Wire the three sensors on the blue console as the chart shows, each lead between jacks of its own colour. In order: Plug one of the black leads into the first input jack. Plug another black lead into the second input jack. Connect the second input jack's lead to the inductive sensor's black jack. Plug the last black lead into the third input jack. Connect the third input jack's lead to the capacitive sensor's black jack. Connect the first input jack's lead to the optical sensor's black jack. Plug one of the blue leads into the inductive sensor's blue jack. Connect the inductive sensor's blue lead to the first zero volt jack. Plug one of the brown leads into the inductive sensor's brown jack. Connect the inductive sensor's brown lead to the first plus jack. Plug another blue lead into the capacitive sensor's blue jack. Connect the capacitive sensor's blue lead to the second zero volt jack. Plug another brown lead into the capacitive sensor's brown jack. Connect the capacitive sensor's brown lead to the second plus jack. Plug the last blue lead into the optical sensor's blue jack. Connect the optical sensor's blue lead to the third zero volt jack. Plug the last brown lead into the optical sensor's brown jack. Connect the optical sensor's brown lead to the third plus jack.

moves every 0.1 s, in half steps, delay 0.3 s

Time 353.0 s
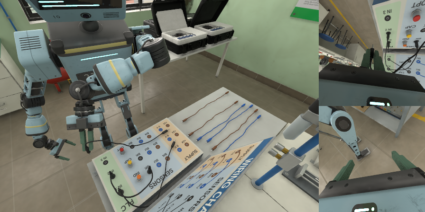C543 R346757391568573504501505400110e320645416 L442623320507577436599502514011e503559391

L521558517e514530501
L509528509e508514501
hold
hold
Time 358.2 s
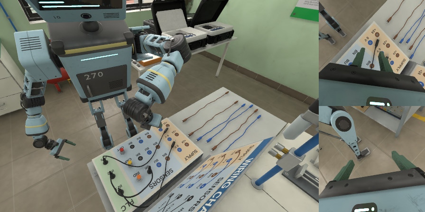C543 R346757391568573504501505400110e319645416 L507634363533584543589486458040e526560401

L502530502502502498500
hold
hold
hold
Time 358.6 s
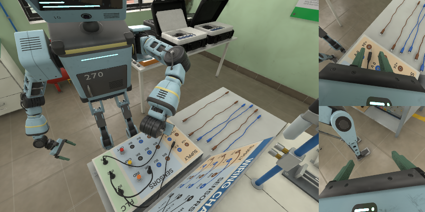C543 R346757391568573504501505400110e319645416 L519644370533571562588501452040e526571399

L500520500500504500486
L500540500500506500500
L500546500500504500500
L500536500
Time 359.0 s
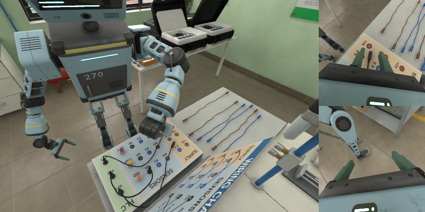C543 R346757391568573504501504400110e319645416 L519645369534570562588500452040e526571399

L498524500
L500512500
L500508500
hold
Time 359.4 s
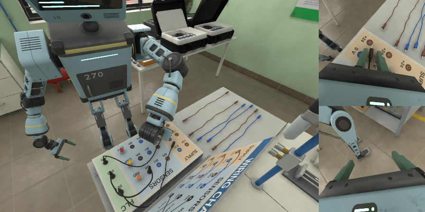C543 R346757391568573504501505400110e319645416 L519653369536570561586500449026e525577398

L500508500500502502474
hold
hold
hold
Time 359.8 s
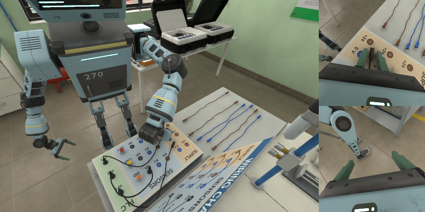C543 R346757391568573504501504400110e319645416 L519654369536570561586499450026e524578398

L496508504498500502500
hold
hold
hold
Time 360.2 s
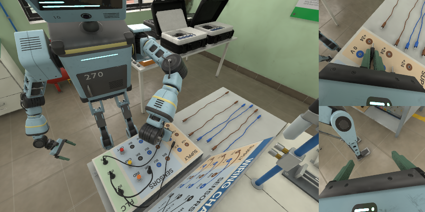C543 R346757391568573504501505400110e319645416 L519654369537570561586499449011e525577398

L494484502e500482502
L492460501496500502500e509464507
L487446489478498506500e526444520
L477456482461496509500
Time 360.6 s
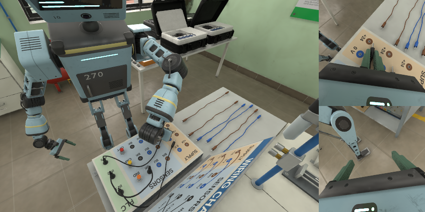C543 R346757391568573504501505400110e320645416 L518653369536571561586500449011e525576398

L466468470445494512500
L459486465439494516500
L457498461437492519500
L457502461437492521500
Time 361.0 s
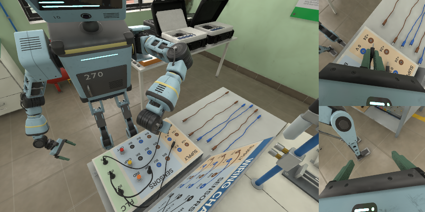C543 R346757391568573504501504400110e319645416 L515644366532583545587493451011e529567402

L457504461437492523500e544494547
L457504461438492527500e542502547
L457504461438492529500
L457502459438492529500
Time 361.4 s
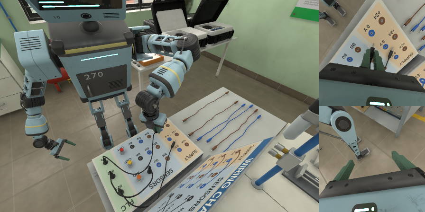C543 R346757391568573504501504400110e320645416 L504643357516599497592484463011e542561414

L457504457440494530500
L456504451442494532500
L464508440452496528500
L473512432465498521500
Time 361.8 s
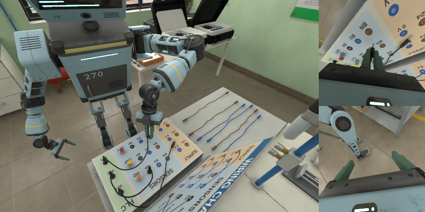C543 R346757391568573504501504400110e320645416 L495643348496588453596490474011e550567423

L481512433481498511500
L488508445e478514468
L494504468498500500500e484498477
L499502490
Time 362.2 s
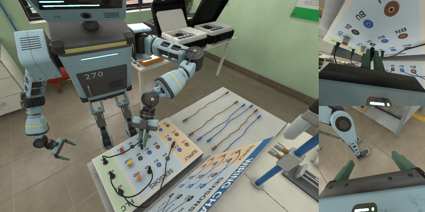C543 R346757391568573504501505400110e320645416 L488645335484571432598500478011e550581422

hold
hold
hold
hold
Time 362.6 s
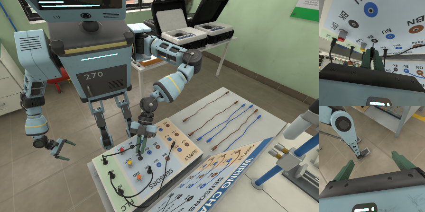C543 R346757391568573504501504400110e320645416 L487645331484571431598500478011e548581419

L502508498
L502516496
L502520496
L502516498
L500508500
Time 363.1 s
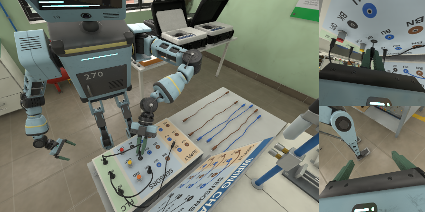C543 R346757391568573504501504400110e320645416 L487646330484571431598500478011e548581419

hold
hold
L500512500
L500522500
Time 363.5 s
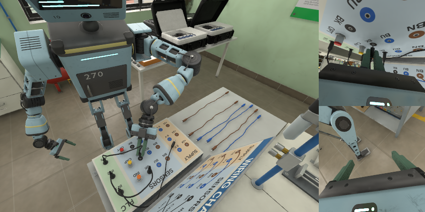C543 R346757391568573504501504400110e320645416 L487649330484570431598500478011e547583419

L500530500
L500530500
L500530500
hold
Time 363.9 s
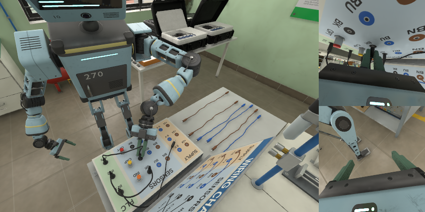C543 R346757391568573504501504400110e320645416 L487650330484570430598500478011e547585419

L500512500
L500502502
L500500502
hold
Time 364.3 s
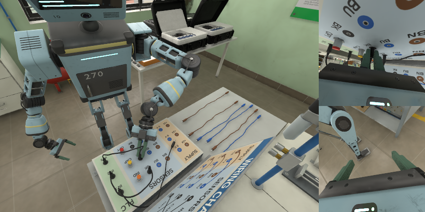C543 R346757391568573504501504400110e320645416 L487652330484569430598500478011e547587419

hold
hold
L500500502502500500517
hold
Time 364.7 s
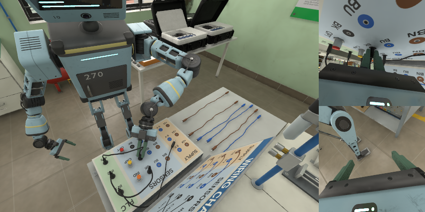C543 R346757391568573504501505400110e320645416 L487652330484570431598500478011e547586419

hold
L500498500
hold
L503488510
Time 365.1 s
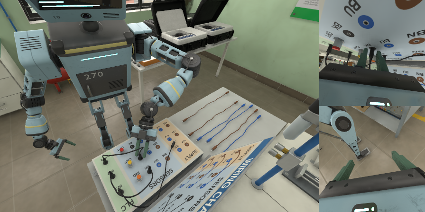C543 R346757391568573504501504400110e320645416 L487652330484571431598500478028e547586419

L508474525e515476519
L521458535508500493500
L535450538519502485512
L546456531534506475500
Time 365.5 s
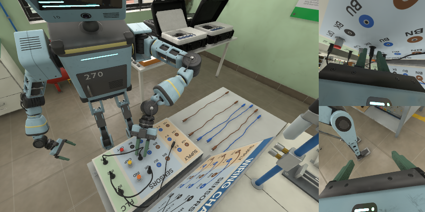C543 R346757391568573504501505400110e320645416 L488650331484571431598500478028e548585420

L552468520546508469500
L551474514552508466500
L551480514554510468500
L553484514558512470500
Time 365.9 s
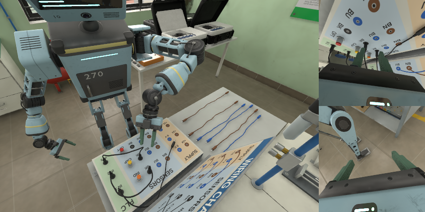C543 R346756391568573504501504400110e320645416 L498640339496586449596489474040e548565421

L553488514558512472500
L551488514558512474500
L551490516560512476500
L553496516561512478500
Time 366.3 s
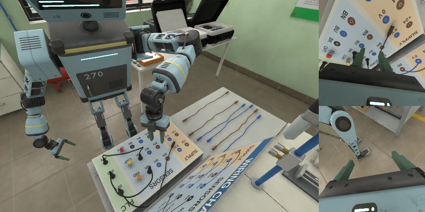C543 R346757391568573504501504400110e320645416 L508637342512598482591482462040e541558414

L557502514561510480500
L551514512559510484500e426552441
L541530511555508486500
L525540508539506491500
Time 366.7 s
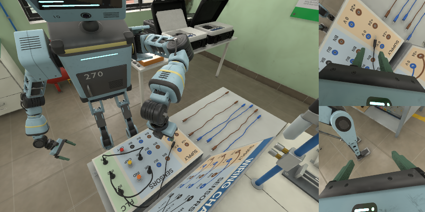C543 R346757391568573504501505400110e320645416 L519635345529593523584487447040e529560403

L508546505520502495500
L502534504
L500518502
hold
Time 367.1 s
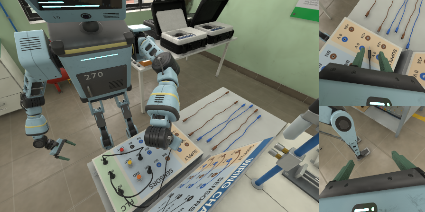C543 R346757391568573504501505400110e319645416 L527642347538577551580500441040e514574393

hold
L498522500500506500487
L498540502500510502500
L498544502
L500536500498502500500
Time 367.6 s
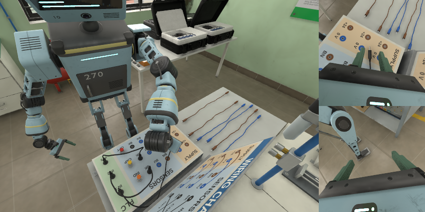C543 R346757391568573504501504400110e320645416 L527645348539576552580500440040e512578392

L498526500
L500512500
hold
L500510500500502502473
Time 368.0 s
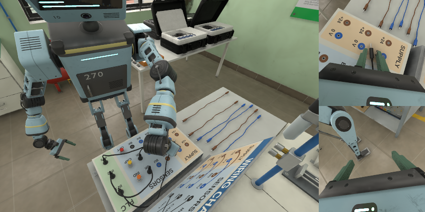C543 R346757391568573504501505400110e320645416 L526654348540577550578500437027e512583392

hold
L498510500500500502500
hold
hold
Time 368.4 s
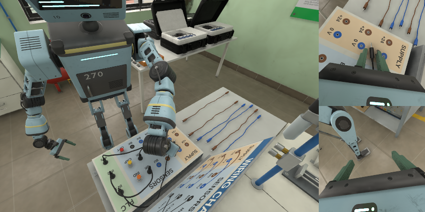C543 R346757391568573504501504400110e320645416 L527654348541576550577499437025e512583391

hold
L498484502e506478502
L496462502498500502500
L486448503484498503500
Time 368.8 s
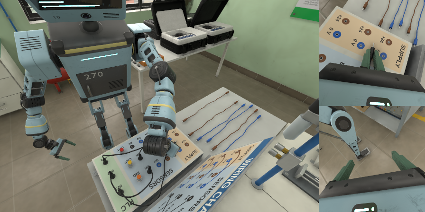C543 R346757391568573504501504400110e320645416 L527654348541576550577499437011e511583391

L471456508470496506500
L463462511463494509500
L453480513455492513500
L443494514447490516500e562444554
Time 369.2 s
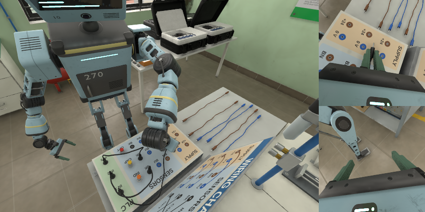C543 R346757391568573504501505400110e319645416 L524647348539581543578496437011e516575393

L437500515443490518500
L435504515439488522500
L437506513438488527500
L437504513438488531500
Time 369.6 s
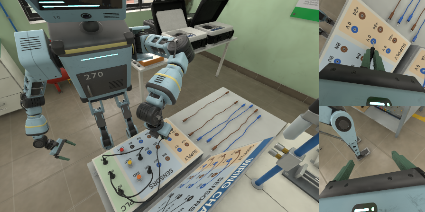C543 R346757391568573504501504400110e320645416 L513643351530595513582482446011e530560404

L437502513442488532500
L435502515444490534500
L431500513446492536500
L427500513449492538500e545606545
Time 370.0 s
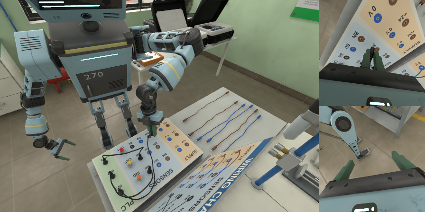C543 R346757391569573504501504400110e320645416 L498643354509593466591479466011e545558419

L431504495454494535500e528620530
L443510464462496531500e505604508
L456512445473498520500e487570485
L472510440487498509500e478534470
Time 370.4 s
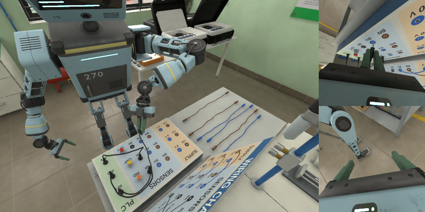C543 R346756391568573504501504400110e320645416 L483643356488574434597494476011e553577427

L489506455
L496502478
hold
L502500500
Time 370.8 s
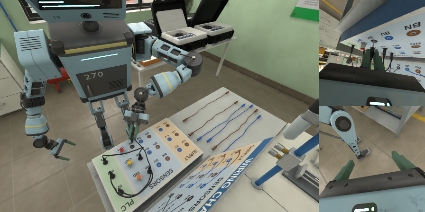C543 R346757391568573504501505400110e320645416 L476645345482564425597501478011e550586422

hold
hold
L502508500
L504516500
L502520500
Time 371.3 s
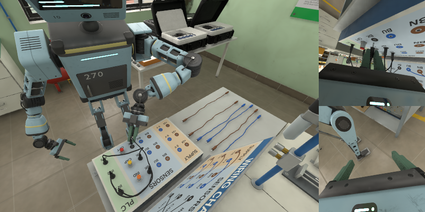C543 R346757391568573504501504400110e320645416 L476645345483564425597500478011e549586422

L500516500
hold
hold
hold
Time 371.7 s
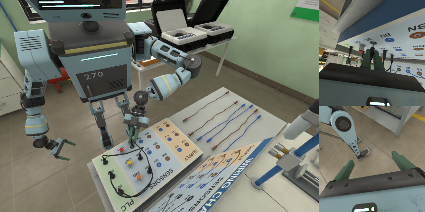C543 R346757391568573504501504400110e320645416 L476648344483564425597500478011e549589422

L502512500
L502522500
L502530500
L500530502
L502530500
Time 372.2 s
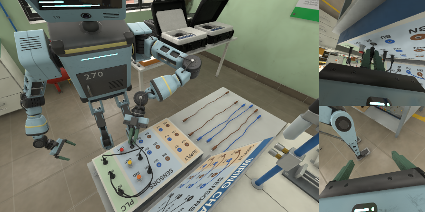C543 R346757391568573504501504400110e320645416 L476649344483564425597500478011e549590423

L502520502
L502512500e497492492
L502502500e497484492
L500500502
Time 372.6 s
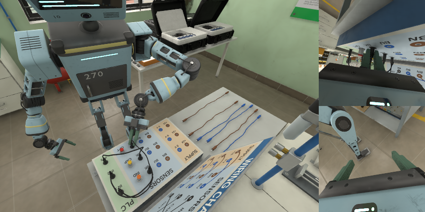C543 R346757391568573504501504400110e320645416 L476652344482562424597500478011e549593423

hold
hold
L500500502502500500517
hold
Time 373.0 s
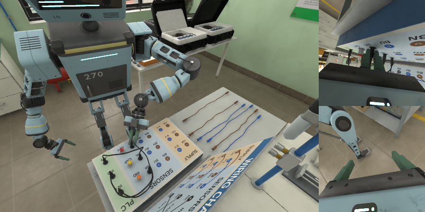C543 R346757391568573504501505400110e320645416 L476652344483564425597500478011e549591422

hold
L500498500
L500496502
L503486514
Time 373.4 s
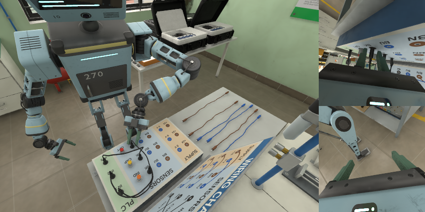C543 R346757391568573504501504400110e320645416 L476652345483564425598501478028e549591422

L508474529
L509460545501494510500
L508450554505488520512
L505454548508482527500e525484542
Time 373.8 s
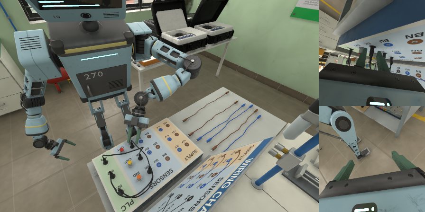C543 R346757391568573504501505400110e320645416 L477650347483564425598500478028e549590423

L503462538510478533500
L502470530510480529500
L502476522506486522500
L501486512503492512500
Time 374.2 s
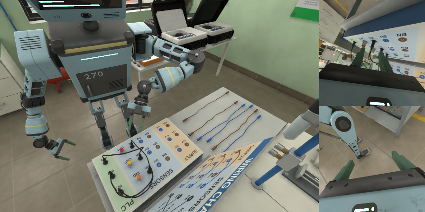C543 R346757391569573504501504400110e320645416 L478639358479565427597521491040e556586434

hold
hold
hold
B500501499
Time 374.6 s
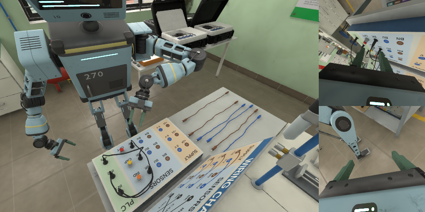C543 R346757391568573504501504400110e320645416 L479635361478565427595531498040e558586438

B499505498
L500500500 B498509497
B496514495
B495519492
B494524491
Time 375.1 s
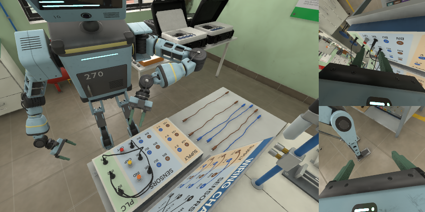C543 R347757393569573504500505400110e321645418 L479636362477565427595530498040e559586438

B493527490
B493530488
B493533487
B492535487
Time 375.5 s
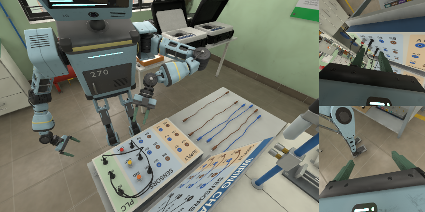C543 R353757400569573502498505400110e326645424 L484635366476565428595530496040e564586440

B491536486
B491536485
B491537485
B491536486
